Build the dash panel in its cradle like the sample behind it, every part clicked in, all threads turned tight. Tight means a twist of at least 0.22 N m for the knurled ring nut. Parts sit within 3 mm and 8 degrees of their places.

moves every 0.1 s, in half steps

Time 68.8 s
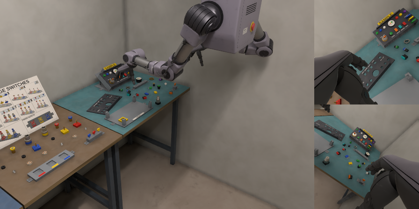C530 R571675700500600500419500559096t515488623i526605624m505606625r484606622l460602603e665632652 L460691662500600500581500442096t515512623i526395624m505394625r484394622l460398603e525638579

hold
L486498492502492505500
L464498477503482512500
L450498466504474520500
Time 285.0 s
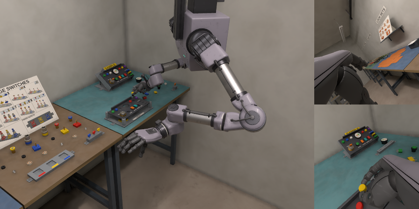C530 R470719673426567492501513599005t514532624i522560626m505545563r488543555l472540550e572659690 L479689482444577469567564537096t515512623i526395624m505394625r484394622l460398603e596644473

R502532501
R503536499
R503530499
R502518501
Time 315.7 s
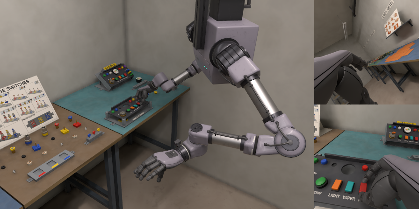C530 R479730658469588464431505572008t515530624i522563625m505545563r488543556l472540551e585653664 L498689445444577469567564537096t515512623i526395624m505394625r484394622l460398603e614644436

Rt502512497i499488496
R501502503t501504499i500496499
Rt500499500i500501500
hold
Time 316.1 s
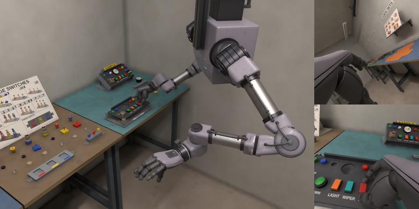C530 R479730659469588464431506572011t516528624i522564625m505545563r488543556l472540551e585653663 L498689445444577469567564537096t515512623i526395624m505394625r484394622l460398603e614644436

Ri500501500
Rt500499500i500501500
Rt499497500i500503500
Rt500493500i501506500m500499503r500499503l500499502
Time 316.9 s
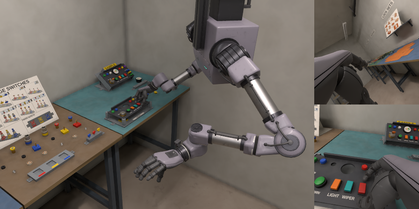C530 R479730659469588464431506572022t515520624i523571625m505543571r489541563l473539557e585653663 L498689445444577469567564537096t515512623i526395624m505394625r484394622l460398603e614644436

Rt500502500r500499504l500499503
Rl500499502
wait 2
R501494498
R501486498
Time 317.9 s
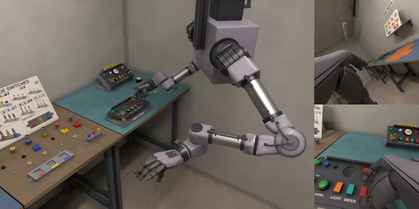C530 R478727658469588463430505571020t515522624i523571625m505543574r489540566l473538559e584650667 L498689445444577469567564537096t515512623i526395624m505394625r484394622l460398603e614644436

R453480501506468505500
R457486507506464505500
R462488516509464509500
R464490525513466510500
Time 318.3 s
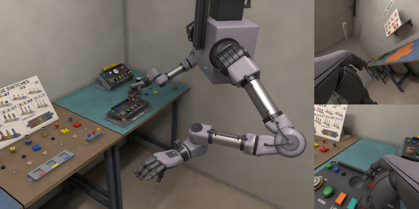C530 R469723659475588460414499552020t515522624i523571625m505543574r489540566l473538559e576648671 L498689445444577469567564537096t515512623i526395624m505394625r484394622l460398603e614644436

R467492538515468511500
R468492551518470513500
R472492566524474515500
R479496580528478515500
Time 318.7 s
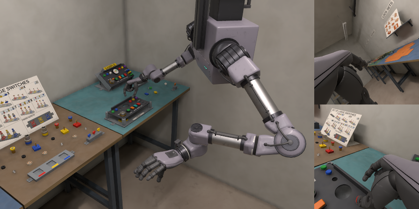C530 R461721670475591467405483527020t515522624i523571625m505543574r489540566l473538559e569644676 L498689445444577469567564537096t515512623i526395624m505394625r484394622l460398603e614644436

R489498592531484514500
R496500599533488515500
R505500604534494513500
R511500602533498510500
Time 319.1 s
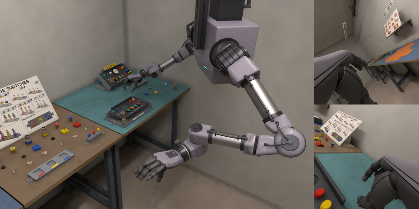C530 R460720692467593486406469513020t515522624i523571625m505543574r489540566l473538559e565640679 L498689445444577469567564537096t515512623i526395624m505394625r484394622l460398603e614644436

R514504579526500505500
R512504556518502504500
R510504546514502502500e502512490
R509504544513502501500e498504495
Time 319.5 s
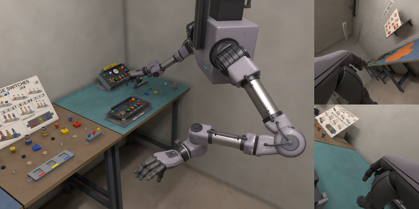C530 R462721706464593501407464508020t515522624i523571625m505543574r489540566l473538559e565640679 L498689445444577469567564537096t515512623i526395624m505394625r484394622l460398603e614644436

R510504540513502501500e491484509
R512502536513502501500e487466518
R515502533513504500500e491468520
R517502534512504499500e493480510
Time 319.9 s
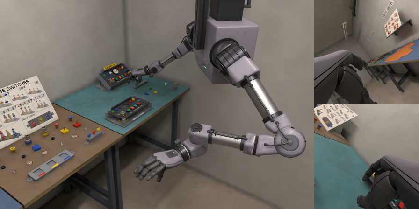C530 R465721715462592510408462507020t515522624i523571625m505543574r489540566l473538559e562635682 L498689445444577469567564537096t515512623i526395624m505394625r484394622l460398603e615644436

R517502534512504499500e498492505
R520504538513504500500e501496503
R531504554520506500500
R546506572526508496500
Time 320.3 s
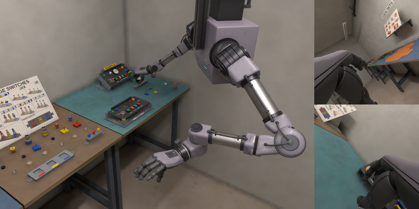C530 R469721722463591519408461506020t515522624i523571625m505543574r489540566l473538559e563633683 L498689445444577469567564537096t515512623i526395624m505394625r484394622l460398603e614644436

R560508580529512494500
R567510579529512494500
R572512574530514492500
R577516566528516491500
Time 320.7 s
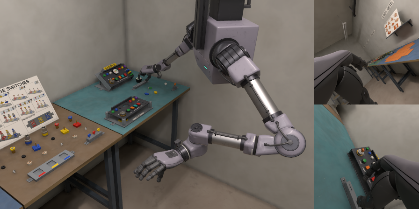C530 R484723742470585544407464506020t515522624i523571625m505543574r489540566l473538559e564632684 L498689445444577469567564537096t515512623i526395624m505394625r484394622l460398603e614644436

R583516564529516489500
R588516558528516486500
R591518551526518486500
R590518543525520485500
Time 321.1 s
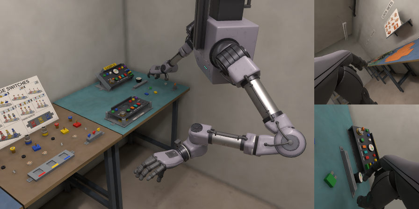C530 R503726755484576563405471511020t515522624i523571625m505543574r489540566l473538559e568633683 L498689445444577469567564537096t515512623i526395624m505394625r484394622l460398603e615644436

R592522533522520481500
R589526521519518482500
R575528508513516486500
R557530495505512489500
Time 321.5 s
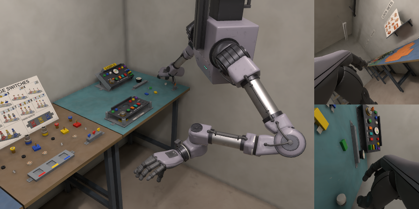C530 R523731761502567574404480520020t515522624i523571625m505543574r489540566l473538559e571636680 L498689445444577469567564537096t515512623i526395624m505394625r484394622l460398603e614644436

R532518493501506494500
R512508497
hold
hold
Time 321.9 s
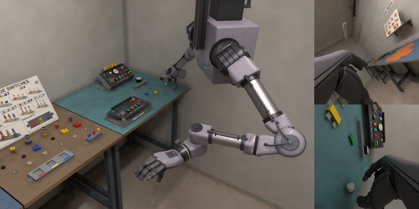C530 R527734760505567574404482523020t515522624i523571625m505543574r489540566l473538559e572637680 L498689445444577469567564537096t515512623i526395624m505394625r484394622l460398603e615644436

R498514499500504500500
R496528498501506503500
R495532498
R498530499t500502500i500499500
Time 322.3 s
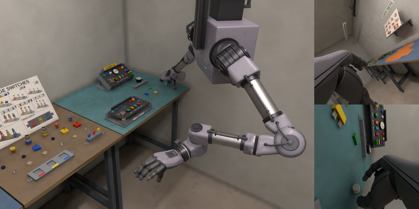C530 R526738760507567574405481525020t515522624i523571625m505543574r489540566l473538559e570644676 L498689445444577469567564537096t515512623i526395624m505394625r484394622l460398603e615644436

R500522500t500505500i500495500
R501514498
R500506500t500504500i500495500
Rt500504500i500495500
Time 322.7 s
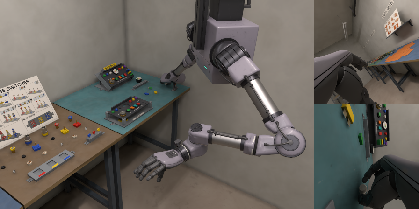C530 R526742760507567574405481525013t515526624i522566626m505543574r489540566l473538559e568649673 L498689445444577469567564537096t515512623i526395624m505394625r484394622l460398603e615644436

Rt500504500
Ri500497499
Rt500507498i499493498m500500498r500500499l500500499
Rt500502500i500498500m500500501r500499500l500500501
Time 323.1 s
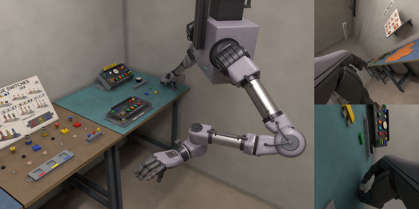C530 R526742760507567574405481525007t515531624i522561625m505543574r489540566l473538559e568649673 L498689445444577469567564537096t515512623i526395624m505394625r484394622l460398603e615644436

Ri500501500m500500501
Rt501505499i500495499m500501500r500500499l500500499
Rt501511496i499490496m500500497r500500497l500500497
Rt502513496i499488496
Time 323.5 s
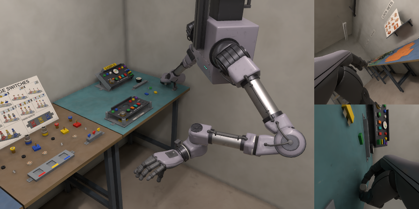C530 R526742760507567574405481525005t515532624i522561625m505544573r489540564l473538558e568649673 L498689445444577469567564537096t515512623i526395624m505394625r484394622l460398603e615644436

Rt502513496i499487495m500500497r500500497l500500497
Ri499488496m500500497r500500497
Rm500500497l500500498
Rm500500497r500500497l500500498
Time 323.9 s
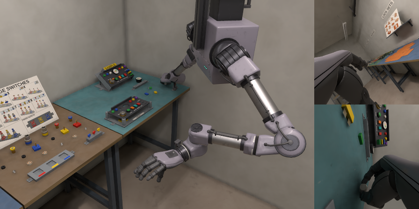C530 R526742760507567574405481525004t514533624i522560625m505543569r489540561l473538555e568649673 L498689445444577469567564537096t515512623i526395624m505394625r484394622l460398603e615644436

hold
R500494500t503512497m500500497r500501497l500501498
R500488500
R502484501m500500497l500501498
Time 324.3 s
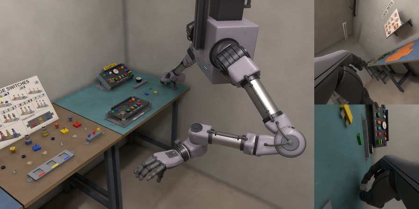C530 R526741760507567574405481525004t514533624i522560625m505543566r488541557l473538553e569647674 L498689445444577469567564537096t515512623i526395624m505394625r484394622l460398603e614644436

R500480500r500501499
R500472500
R497464503t504512496m500501499r500501499l500501499
R479462512500496500500
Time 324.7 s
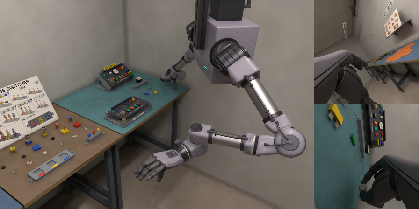C530 R526735760507566574405481525004t514533624i522560625m505544564r488542556l472539551e572639679 L498689445444577469567564537096t515512623i526395624m505394625r484394622l460398603e614644436

R458460520501494503500
R433460516498490508500
R417460508496486514500
R407464497491484516500
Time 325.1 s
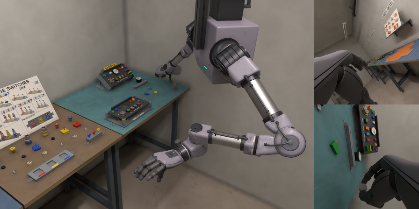C530 R513726763497567574405476518004t515533624i522561625m505544563r488542556l472540551e567634682 L498689445444577469567564537096t515512623i526395624m505394625r484394622l460398603e615644436

R406468485486484516500
R404472474484484517500
R406476466482484516500
R406478459482484516500
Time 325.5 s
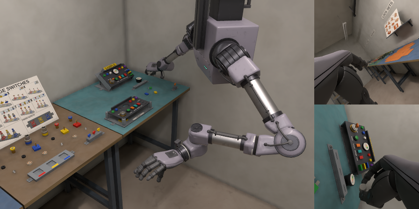C530 R492720757481574564406467511004t515533624i522561625m505544563r488542556l472540551e562633683 L498689445444577469567564537096t515512623i526395624m505394625r484394622l460398603e615644436

R409478454480484515500
R413480449481484513500
R416480444479484512500
R419482437476486513500
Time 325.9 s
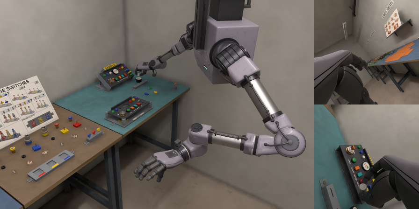C530 R474717748468580552409460506004t515533624i522561625m505544563r488542556l472540551e558633683 L498689445444577469567564537096t515512623i526395624m505394625r484394622l460398603e615644436

R423482434477486512500
R427484429475486511500
R433486425476488509500
R437486421474488508500
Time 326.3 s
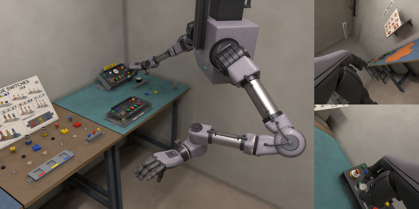C530 R456713730457585531412453505004t515533624i522561625m505544563r488542556l472540551e555636682 L498689445444577469567564537096t515512623i526395624m505394625r484394622l460398603e615644436

R439486417474488508500
R445490413475488506500
R449490415474490504500
R462492430477492503500e497526483
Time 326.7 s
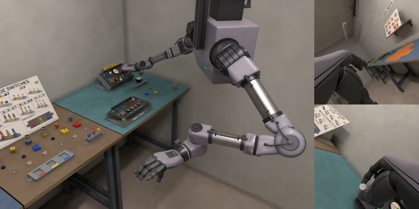C530 R443711711451587510413451507004t515533624i522561625m505544563r488542556l472540551e553640679 L498689445444577469567564537096t515512623i526395624m505394625r484394622l460398603e615644436

R472492445484494501500e502530481
R480496451487496500500t502512497i499487495r500501500l500501500e501522483
R480494453487496500500
R475494438482496501500
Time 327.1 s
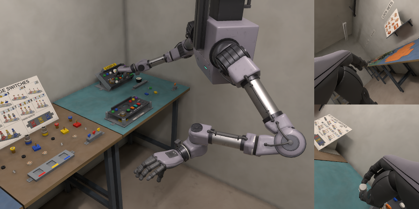C530 R438710700451587499413451509005t514532624i522560625m505544563r488543556l472540551e552645676 L498689445444577469567564537096t515512623i526395624m505394625r484394622l460398603e614644436

R470496416476496500500
R472500402471496496500
R474498398468498494500
R480498400469502490500
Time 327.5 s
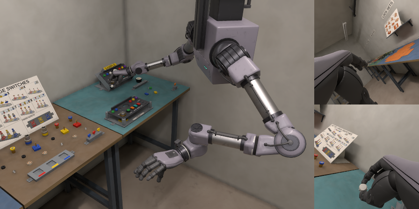C530 R432709679454586480412456517005t514532624i522560625m505544563r488543556l472541551e551652670 L498689445444577469567564537096t515512623i526395624m505394625r484394622l460398603e615644436

R482500399468506488500
R485502403468510488500
R490500416471516487500
R497502430474522486500
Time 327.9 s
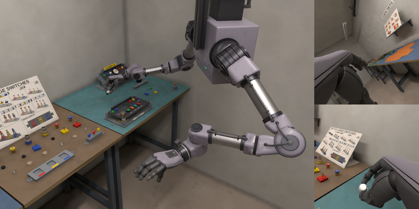C530 R429709658460584464410471532005t514532624i522560625m505544563r488543556l472541551e551661661 L498689445444577469567564537096t515512623i526395624m505394625r484394622l460398603e615644436

R500506443476524485500
R505510456480528486500
R507510466482530487500
R511514476483532488500
